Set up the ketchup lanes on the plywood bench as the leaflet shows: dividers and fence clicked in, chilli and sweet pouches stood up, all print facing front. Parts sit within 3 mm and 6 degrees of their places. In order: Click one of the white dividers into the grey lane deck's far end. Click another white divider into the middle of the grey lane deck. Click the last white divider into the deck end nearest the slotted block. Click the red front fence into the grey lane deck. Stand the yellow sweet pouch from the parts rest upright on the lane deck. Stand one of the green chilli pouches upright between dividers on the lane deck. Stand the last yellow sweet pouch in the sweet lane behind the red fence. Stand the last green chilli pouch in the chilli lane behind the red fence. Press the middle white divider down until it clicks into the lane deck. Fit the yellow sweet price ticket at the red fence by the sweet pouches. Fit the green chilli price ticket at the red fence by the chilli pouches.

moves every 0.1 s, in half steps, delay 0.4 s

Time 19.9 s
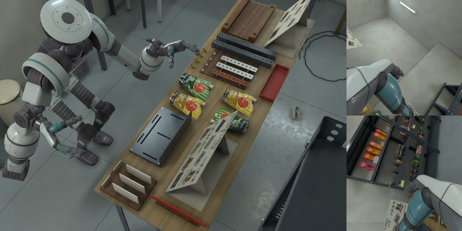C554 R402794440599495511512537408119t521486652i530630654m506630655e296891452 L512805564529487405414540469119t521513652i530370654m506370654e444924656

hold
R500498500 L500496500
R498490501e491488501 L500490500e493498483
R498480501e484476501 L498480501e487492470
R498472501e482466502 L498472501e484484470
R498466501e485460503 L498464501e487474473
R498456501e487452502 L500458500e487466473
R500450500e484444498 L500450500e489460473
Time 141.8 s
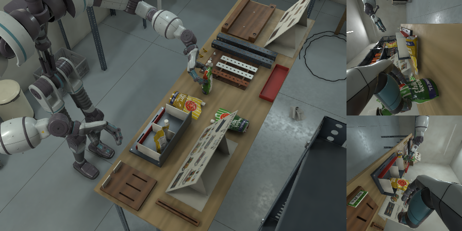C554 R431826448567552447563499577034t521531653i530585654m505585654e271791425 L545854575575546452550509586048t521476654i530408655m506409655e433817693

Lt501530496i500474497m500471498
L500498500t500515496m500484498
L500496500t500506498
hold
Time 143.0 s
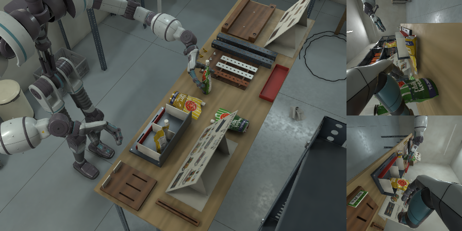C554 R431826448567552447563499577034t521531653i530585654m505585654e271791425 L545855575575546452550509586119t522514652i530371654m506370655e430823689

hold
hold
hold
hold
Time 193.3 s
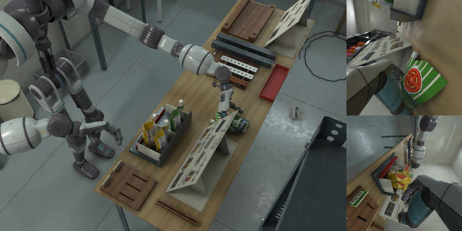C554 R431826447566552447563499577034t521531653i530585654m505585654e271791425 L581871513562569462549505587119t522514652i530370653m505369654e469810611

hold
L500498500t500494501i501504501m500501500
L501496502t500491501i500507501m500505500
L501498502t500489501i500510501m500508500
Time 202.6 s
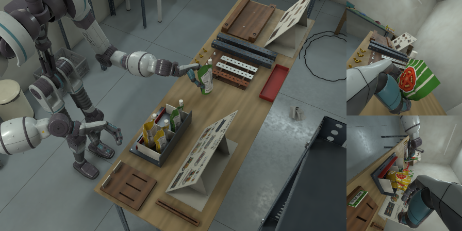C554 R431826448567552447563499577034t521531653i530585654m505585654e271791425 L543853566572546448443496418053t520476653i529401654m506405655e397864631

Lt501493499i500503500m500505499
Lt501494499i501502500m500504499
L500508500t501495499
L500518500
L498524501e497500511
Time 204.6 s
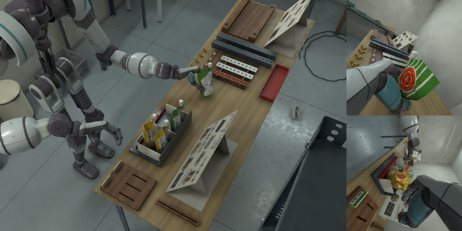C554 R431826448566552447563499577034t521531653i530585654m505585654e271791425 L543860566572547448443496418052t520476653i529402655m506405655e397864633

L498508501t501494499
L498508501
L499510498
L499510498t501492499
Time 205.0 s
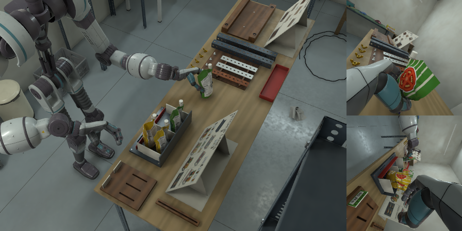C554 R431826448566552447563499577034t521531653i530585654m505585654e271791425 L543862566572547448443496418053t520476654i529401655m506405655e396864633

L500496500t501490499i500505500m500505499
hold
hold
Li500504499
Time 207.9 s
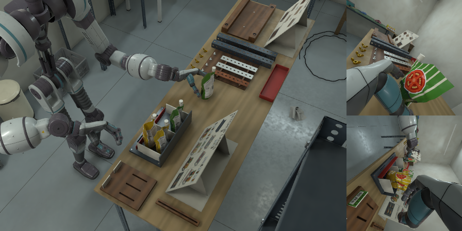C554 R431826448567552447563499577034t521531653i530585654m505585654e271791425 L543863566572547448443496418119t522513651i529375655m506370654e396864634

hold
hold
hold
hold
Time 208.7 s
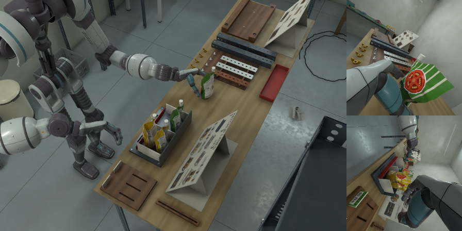C554 R431826448567552447563499577034t521531653i530585654m505585654e271791425 L543863566572547448443496418119t522513651i529375655m506370654e396864634

L462454531503504494500
L456452537506510490500
L465458532510516481500
L477472525511522475500
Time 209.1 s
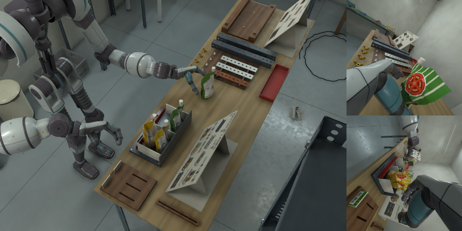C554 R431826448567552447563499577034t521531653i530585654m505585654e271791425 L541861568572547448443495418119t522513651i529375655m506370654e394864636

L487484517512524472500
L491486517514524471500
L492490514514524471500
L492490514514524471500e479484549
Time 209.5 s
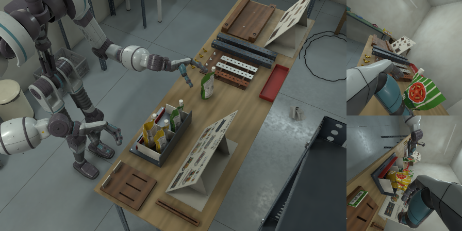C554 R431826448567552447563499577034t521531653i530585654m505585654e271791425 L532850575572543446439504421119t522513651i529375655m506370654e389863648

L493492511514524471500
L495490512511524471500
L497492511511524471500
L497492511512524472500
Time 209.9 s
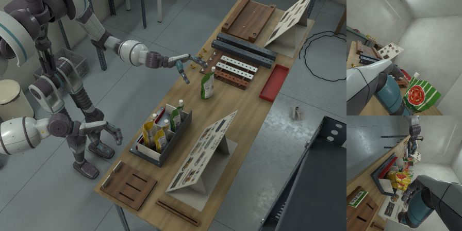C554 R431826448567552447563499577034t521531653i530585654m505585654e271791425 L530846578570536438429524434119t522513651i529375655m506370654e385859663

L497492511514524471500
L497492511514524471500
L496494509512524472500
L498492508512524472500e477534400
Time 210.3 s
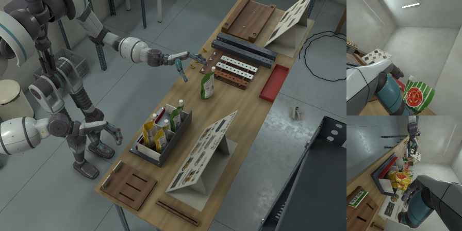C554 R431826448567552447563499577034t521531653i530585654m505585654e271791425 L528844579566529431426542447119t522513651i529375655m506370654e381857669

L499492510514522471500e495524420
L500492512514522471500e514512448
L499492510515524473500e527504471
L501490509515524473500e536498491
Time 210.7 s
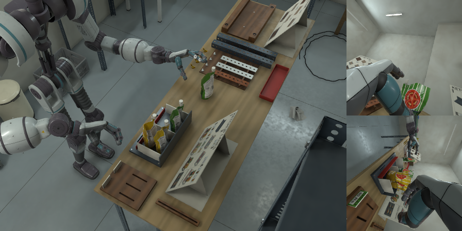C554 R431826448567552447563499577034t521531653i530585654m505585654e271791425 L527842581558524422429563467119t522513651i529375655m506370654e375862658

L500492507515522473500
L500492507516522475500
L501488506517522474500
L502490508519522473500
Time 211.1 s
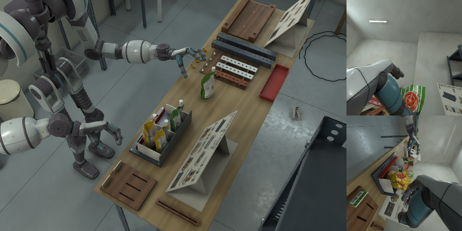C554 R431826448567552447563499577034t521531653i530585654m505585654e271791425 L526841583549522416439578486119t522513651i529375655m506370654e376865646

L503492505519522473500
L502492503519522473500
L504492502520522475500
L504492502520520475500
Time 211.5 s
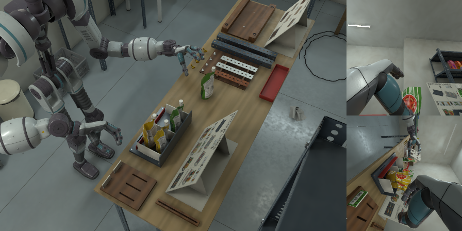C554 R431826448567552447563499577034t521531653i530585654m505585654e271791425 L526839584541524412452588501119t522513651i529375655m506370654e385864648

L503492501522518474500e553474536
L503492501522518474500
L503492501525518474500
L503494498525518474500
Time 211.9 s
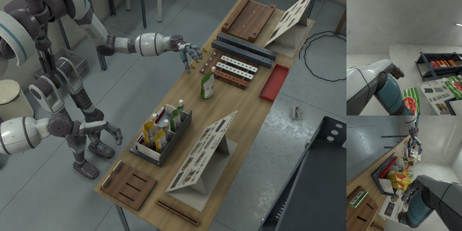C554 R431826448567552447563499577034t521531653i530585654m505585654e271791425 L526838585532529410474594522119t522513651i529375655m506370654e395861653

L503494498525516474500
L502494496525514474500
L504494495525514474500
L504496495525514474500
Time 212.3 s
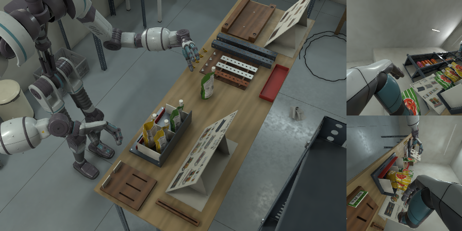C554 R431826448567552447563499577034t521531653i530585654m505585654e271791425 L526837585528536411493593536119t522513651i529375655m506370654e405856659

L505496493527512475500
L505498493527510475500e534470531
L506498490527508475500e530470529
L506500490526508473500e528472525
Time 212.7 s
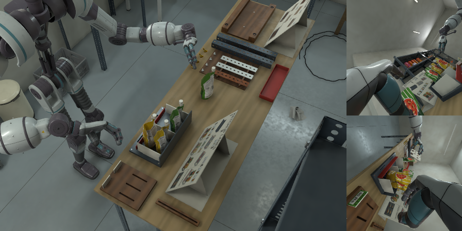C554 R431826448567552447563499577034t521531653i530585654m505585654e271791425 L526836585527548416517583553119t522513651i529375655m506370654e414850664

L506498490526508473500
L506504490529508474500
L507500489528508472500
L506502487526508473500
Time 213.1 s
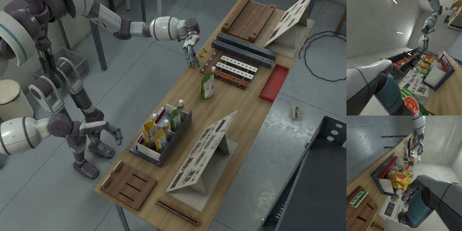C554 R431826448566552447563499577034t521531653i530585654m505585654e271791425 L528836584529557423533569564119t522513651i529375655m506370654e420844669

L506506487527508475500
L506510487527508475500
L508512486526508473500
L510518485525506474500
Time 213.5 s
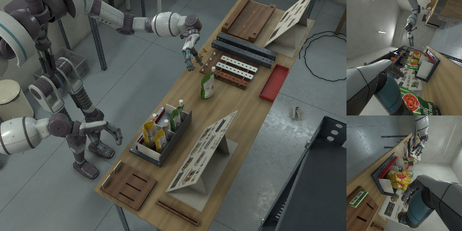C554 R431826448567552446563499577034t521531653i530585654m505585654e271791425 L530837581538565435550545574119t522513651i529375655m506370654e426839673

L512524484520504482500
L512526484512504489500
L508522491506502494500
L504510495
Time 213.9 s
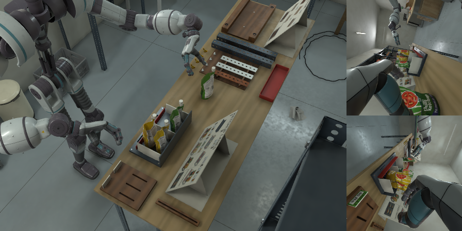C554 R431826448566552446563499577034t521531653i530585654m505585654e271791425 L531839579547569445561520577119t522513651i529375655m506370654e430834676

L499504498
hold
hold
hold
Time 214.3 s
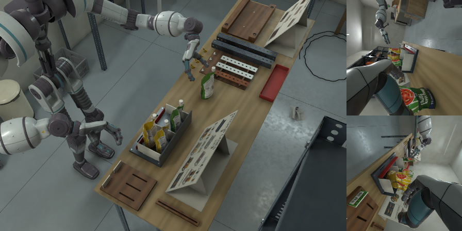C554 R431826448566552446563499577034t521531653i530585654m505585654e271791425 L534843577553569450564506577119t522513651i529375655m506370654e433833675

hold
L508506486502494499500
L517514474502488499500
L525524467502488499500
L530530469502492499500
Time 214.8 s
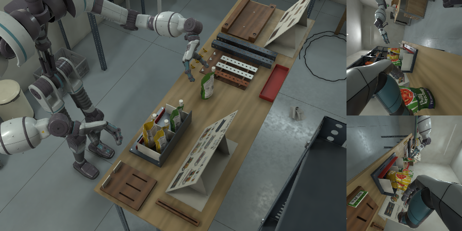C554 R431826448567552447563499577034t521531653i530585654m505585654e271791425 L534844576553569451564506577119t522513651i529375655m506370654e432833675

L531532473
L527532478499498498500
L521526484
L514520488
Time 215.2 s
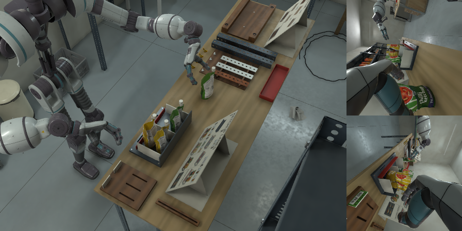C554 R431826448566552446563499577034t521531653i530585654m505585654e271791425 L536846573556569454560505580119t522513651i529375655m506370654e433835672

L508508493
hold
hold
hold
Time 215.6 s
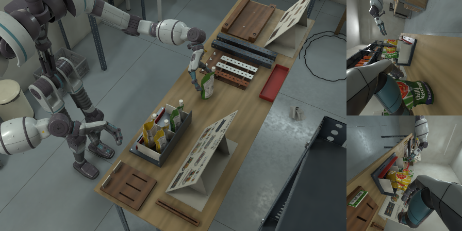C554 R431826448566552446563499577034t521531653i530585654m505585654e271791425 L543853568557569456558505582119t522513651i529375655m506370654e436836665

hold
hold
hold
hold
hold
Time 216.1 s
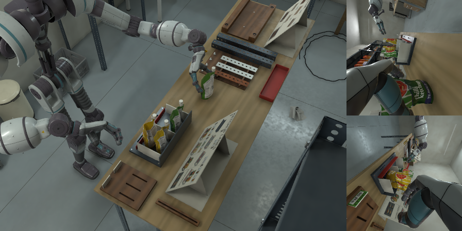C554 R431826448567552447563499577034t521531653i530585654m505585654e271791425 L544854567557569456558504582119t522513651i529375655m506370654e436836664

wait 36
L500498500t500490502i501500500m500504501
Lt500487502i500503500m500507501
Lt500485501i500506499m500510500
L500502500t500487500i500505498m500511499
Lt499488500i500503498m500511500
L500502500t499489500i500504499m500511500
Lt500488500i500507500m500511500
Lt500488500i500510500m500512500
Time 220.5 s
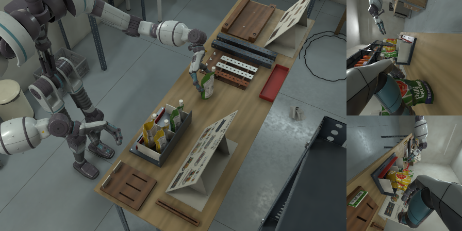C554 R431826448567552447563499577034t521531653i530585654m505585654e271791425 L544854567557569456558504582099t522499653i529382656m506378655e436836664

Lt500489500i500511500m500512500
Lt500502500i500512500m500512500
Li500512500m500498500
Li500512500
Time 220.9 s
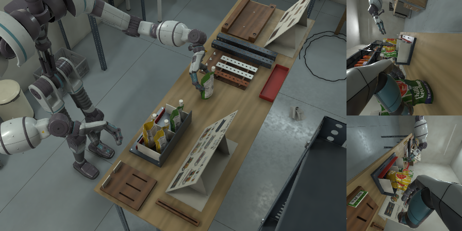C554 R431826448567552447563499577034t521531653i530585654m505585654e271791425 L544854567557569456558504582079t522488653i529388655m506389654e436836664

Lt500486499i500506500m500504499
Lt501471497i500512498m500512498
Lt502460493i500519496m501516497
Lt502464492i500522496m501515498
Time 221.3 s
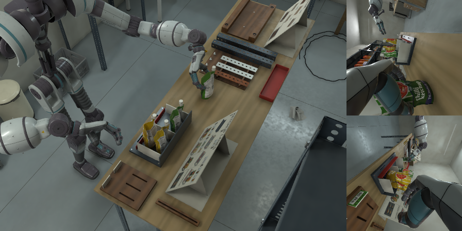C554 R431826448567552447563499577034t521531653i530585654m505585654e271791425 L544854567557569456558505582072t522490653i530400655m505396655e436836664

Lt502470492i500521496m500514498
L500498500t501477494i500518497m500512499
Lt500484496i499513497
Lt500491498i499509499m500506500
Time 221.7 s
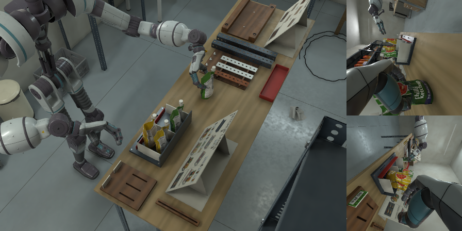C554 R431826448567552447563499577034t521531653i530585654m505585654e271791425 L544855567557569456558505582043t523469652i530409653m506405653e436836664

Lt499495499i499505500m500505500
Lt499497499i500504500m500504500
Lt499496500i500504500m500504500
Lt500496500i500503500m500503500
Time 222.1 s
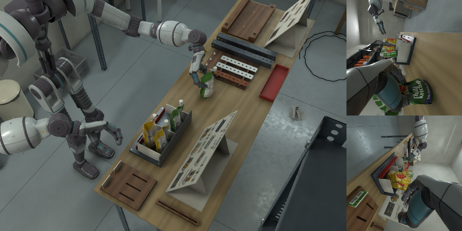C554 R431826448567552447563499577034t521531653i530585654m505585654e271791425 L544855567557569456558505582029t523464651i530416653m506413653e436836664

Lt500495500
Lt500494499i500503499
Li500503499m500503499
Lt500493499
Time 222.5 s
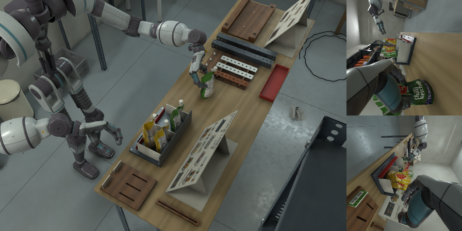C554 R431826448567552447563499577034t521531653i530585654m505585654e271791425 L544854567557569456558505582038t522472653i530414655m506413654e436836664

Lt500493499i500503500
Li500503500m500503500
Lt500493499
hold
L500498500t500493499i500503499
L500486500
L499470498t500493499
L492446493500498500500
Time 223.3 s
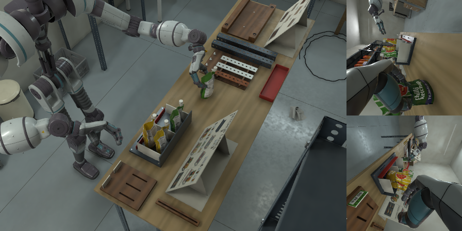C554 R431826448567552447563499577034t521531653i530585654m505585654e271791425 L544854567557569456558504582046t521477654i530411655m506411655e436836664

L480428486
L463416475500498500500
L446416466500496500500
L428428458500494500500
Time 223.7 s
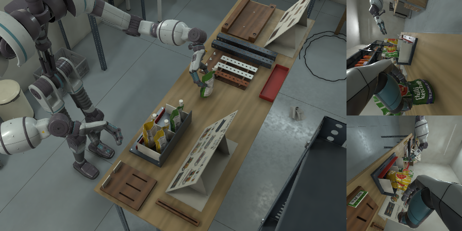C554 R432826448567552447563499577034t521531653i530585654m505585654e271791425 L544851567557569456557504582046t522477654i530411655m506411655e437836665

L414444455498494501500
L406460453498496501500e473520502
L401466453498496501500
L400470451498494501500
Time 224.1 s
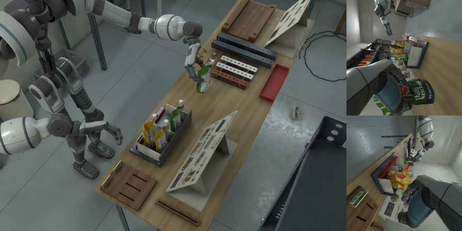C554 R431826448567552447563499577034t521531653i530585654m505585654e271791425 L536835561559569458555504583046t522477654i530411655m506411655e438833667

L404470449500494500500
L408476440500494500500e484526472
L414482430498494501500e488532454
L424490419498494501500e492534438
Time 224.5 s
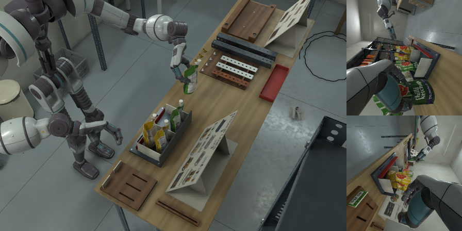C554 R431826448567552447563499577034t521531653i530585654m505585654e271791425 L516827551560569460551505586046t522477654i530411655m506411655e434836668

L433494412e497532426
L441498405500496500500
L445502407498494501500
L454502425
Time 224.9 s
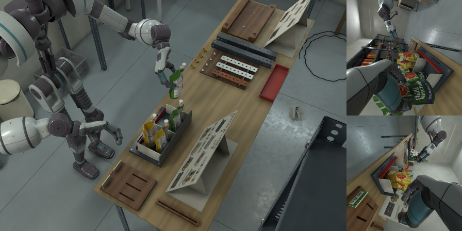C554 R431826448566552446563499577034t521531653i530585654m505585654e271791425 L498823539562569463547505588046t522477654i530411655m506411655e431841662

L466500445499496498500e490520446
L480498470499498498500
L489500485
hold
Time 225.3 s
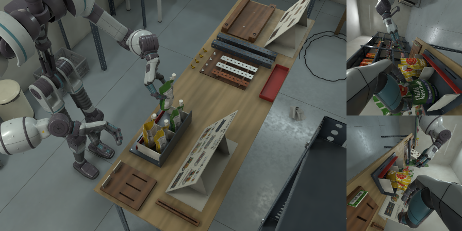C554 R431826448566552446563499577034t521531653i530585654m505585654e271791425 L488823522563570466543505590046t522477654i530411655m506411655e430847646

hold
hold
hold
hold
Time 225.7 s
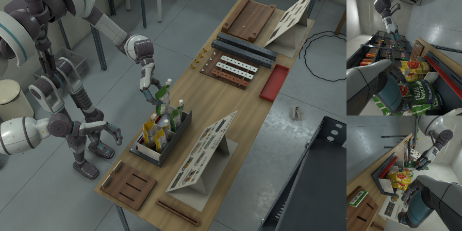C554 R431826447566552447563499577034t521531653i530585654m505585654e271791425 L483823514564569467542505591047t523477654i530411655m506411655e429850638

L501510495501496495500
L504526491504494491500
L505554488505492488500
L504572491503494489500e457524509
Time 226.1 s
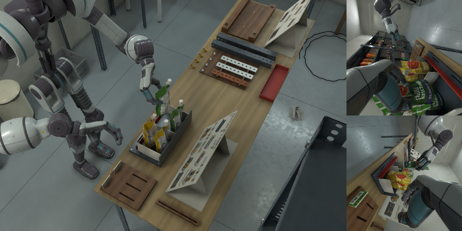C554 R431826448567552447563499577034t521531653i530585654m505585654e271791425 L483823514564569466542505591047t523477654i530411655m506411655e429850638

L501584495502496492500e449524515
L499580498e455518521
L500564500e468510521
L499550503e477508516
